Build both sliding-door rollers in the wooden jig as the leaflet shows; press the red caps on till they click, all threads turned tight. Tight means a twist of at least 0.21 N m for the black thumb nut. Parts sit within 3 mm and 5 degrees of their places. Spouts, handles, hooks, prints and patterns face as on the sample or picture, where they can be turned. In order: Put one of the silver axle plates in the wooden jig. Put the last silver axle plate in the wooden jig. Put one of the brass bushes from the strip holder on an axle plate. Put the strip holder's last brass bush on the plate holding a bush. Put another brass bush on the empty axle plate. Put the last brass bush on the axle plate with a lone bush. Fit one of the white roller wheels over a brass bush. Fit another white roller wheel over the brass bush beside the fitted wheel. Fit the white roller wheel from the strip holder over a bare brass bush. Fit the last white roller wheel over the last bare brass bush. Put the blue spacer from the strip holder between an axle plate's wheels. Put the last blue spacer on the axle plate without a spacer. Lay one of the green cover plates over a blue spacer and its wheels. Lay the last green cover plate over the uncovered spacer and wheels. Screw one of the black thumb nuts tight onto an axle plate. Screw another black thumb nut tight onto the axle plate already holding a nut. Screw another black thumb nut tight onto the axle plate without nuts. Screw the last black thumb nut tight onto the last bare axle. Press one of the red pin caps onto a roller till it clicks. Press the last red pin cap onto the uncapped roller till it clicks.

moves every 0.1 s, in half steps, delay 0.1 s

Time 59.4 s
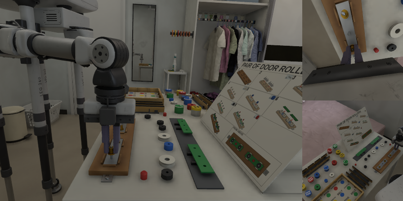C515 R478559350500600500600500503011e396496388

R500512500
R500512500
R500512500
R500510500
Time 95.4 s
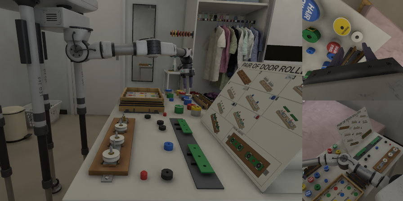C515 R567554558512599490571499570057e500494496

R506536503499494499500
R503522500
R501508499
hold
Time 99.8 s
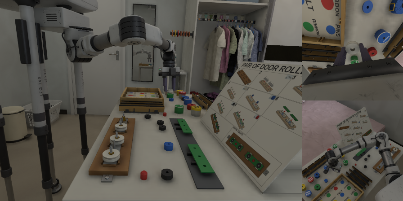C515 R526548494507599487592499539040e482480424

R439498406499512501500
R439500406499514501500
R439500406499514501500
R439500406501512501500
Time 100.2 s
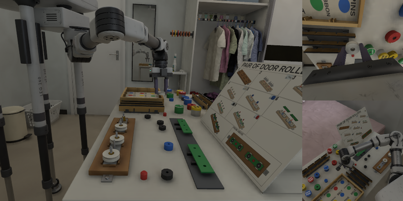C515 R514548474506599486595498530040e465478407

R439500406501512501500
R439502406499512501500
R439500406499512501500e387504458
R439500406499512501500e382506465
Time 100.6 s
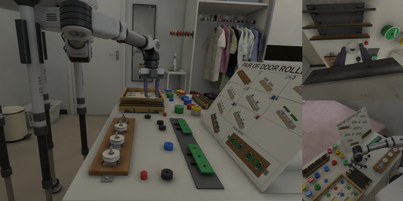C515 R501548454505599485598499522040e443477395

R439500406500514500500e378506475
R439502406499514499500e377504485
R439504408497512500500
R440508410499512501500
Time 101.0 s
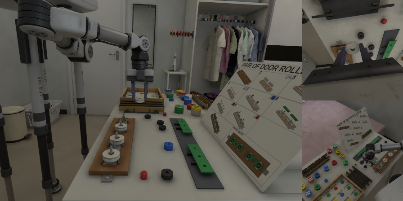C515 R489549434504599485599498513040e417479389

R446512415499512501500
R456516431500512500500
R469520452500510500500
R483518472
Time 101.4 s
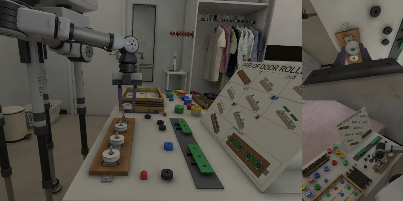C515 R478551418502599484600499505040e396480390

R494514489
hold
R500502500
hold
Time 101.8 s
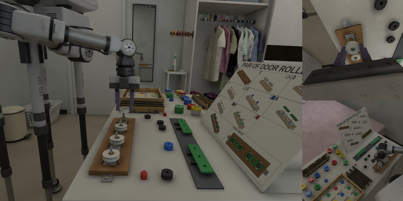C515 R477554415502599484600499503040e393482391

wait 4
R499502501
R496504504
R494506506
R496508504
R499512501
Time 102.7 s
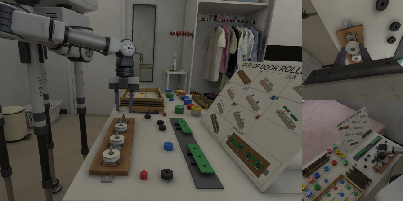C515 R476554416502599484600499503040e392482391

R500512500
R500512500
R500512500
R500512500
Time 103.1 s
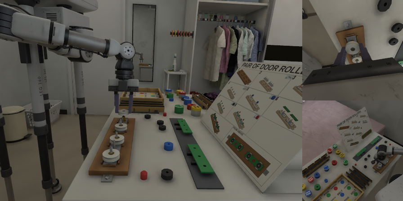C515 R476557416502599484600499503040e392483391

R500512500
R500512500
R500512500
R500500500
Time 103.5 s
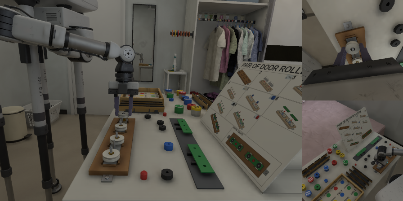C515 R476559416502599484600499503040e393484390

hold
hold
hold
hold
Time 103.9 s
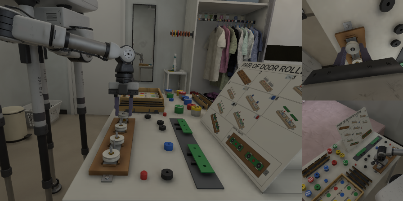C515 R476560416502599484600499503040e393484390

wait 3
R501502499
hold
R501502499
R500500497
R501500496
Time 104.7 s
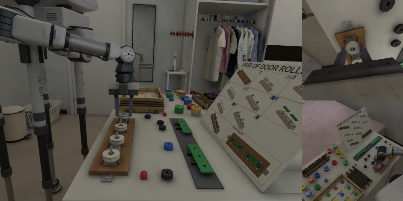C515 R476560416502599484600499503040e393485390

hold
R500502500
R499504501
R500506503
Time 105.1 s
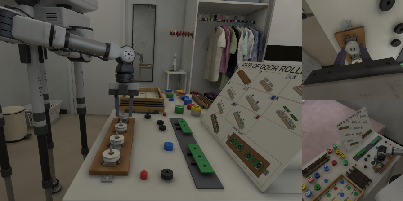C515 R476560416501599484600499503040e393485390

R500506503
R500508503
R500510500
R500512500
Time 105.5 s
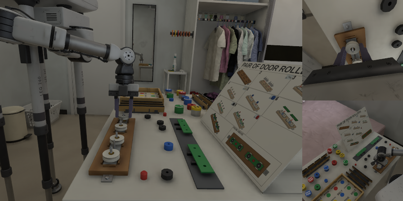C515 R476561416501599484600499503040e393485390

hold
hold
hold
R500500500500500500512
hold
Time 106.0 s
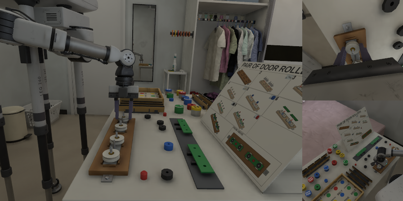C515 R476563416502599484600499503040e394486390

hold
hold
hold
hold
R500490500
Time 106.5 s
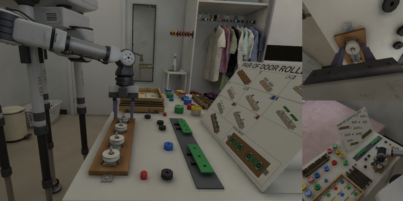C515 R476563416502599484600499503052e394486390

R500480503
R507470516503500500500
R517464531
R533468555504500501500
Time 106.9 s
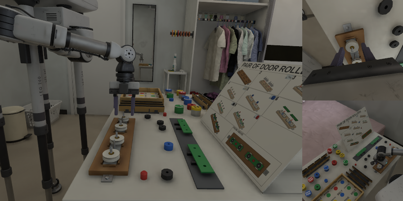C515 R476559417502599484600499503052e394484390

R544476578504500501490
R553484592
R554488596503500500500
R557492596504500499500
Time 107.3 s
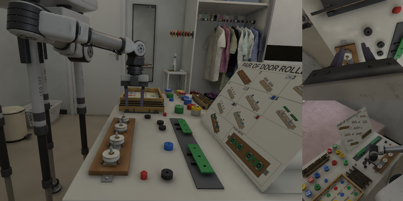C515 R485554432501599487600499503052e410482389

R556494597506500500500
R556496597506500500500
R556498597
R556500597504500499500
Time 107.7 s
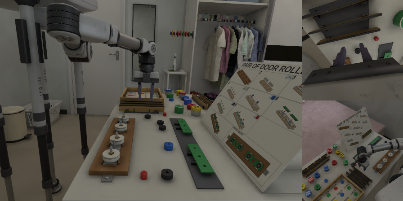C515 R496552452501599490600499503042e435481392

R556500597504500499500
R556500597506500500500e603514552
R556500597e601514560
R557502596503500500500
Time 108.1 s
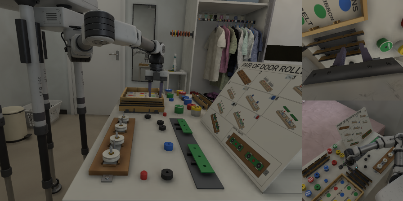C515 R509552476501600493600499503042e458482401

R557504596504500499500
R556504597
R556506597504500499500
R556508597506500500500
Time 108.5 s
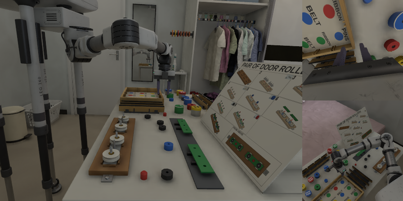C515 R521553496501600495600499503042e477484416

R554512596
R551516590504500499500
R546522579504500499500
R531528554504500499500
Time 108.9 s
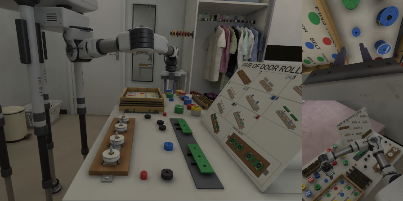C515 R530555513500600498600500503042e490488433

R517534528
R507528510
R503518503
hold
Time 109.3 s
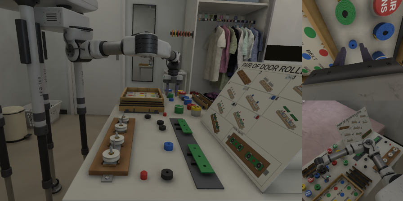C515 R535561521501600500600499503042e494492440

hold
R500500500
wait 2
R500506500
R500514500
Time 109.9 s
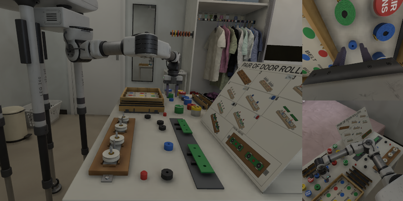C515 R535562521501600500600499503042e494492440

R500524500
R500528500501500501460
R500522500501500501460
R500512500500500500460
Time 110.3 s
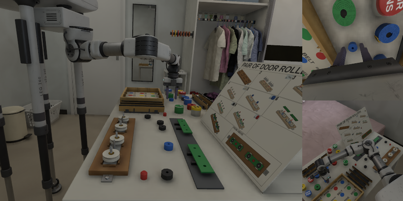C515 R535566521500600500600500503042e495495440

R500504500499500499462
hold
hold
hold
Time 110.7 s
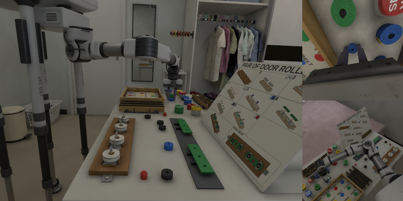C515 R535568521501600500600499503026e495495441

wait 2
R500490500
R499476496
R494454486
R486440472
R471440444
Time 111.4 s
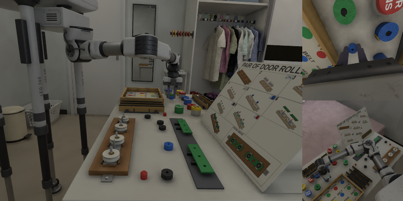C515 R534563520501600500600499503026e494493439

R460450418501500501500
R451468404e437486407
R449484398
R447496397499500501500
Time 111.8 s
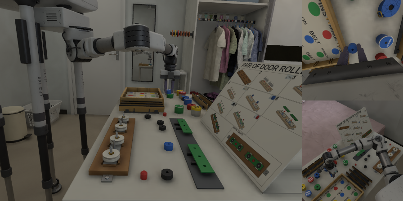C515 R527552505501600501600499503026e484487424

R447500394497500500500
R446500396
R447500397
R447500397
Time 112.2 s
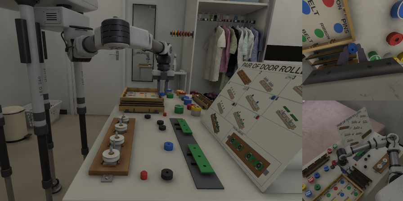C515 R516552483502600500600498503026e467485407

R449500396
R449500396
R449502398e389510458
R449502398
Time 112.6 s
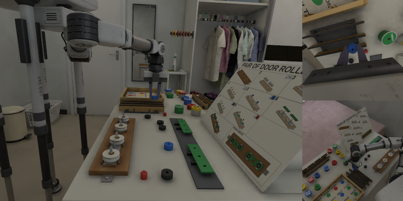C515 R505552461501600499600499503026e444485394

R447500397
R449500396
R447500397
R447500397
